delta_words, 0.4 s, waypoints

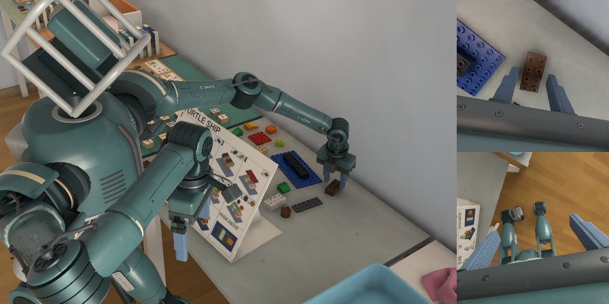R -59 683 717, 0 100 0, -30 0 -95, 110. L 349 998 1285, 10 99 12, 79 0 -62, 45. Base. Camera 1795, 1 57 82, 100 -1 0

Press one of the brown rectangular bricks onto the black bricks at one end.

R right 0 L right 1 down 15 away 1 tipaway 0 B500500500
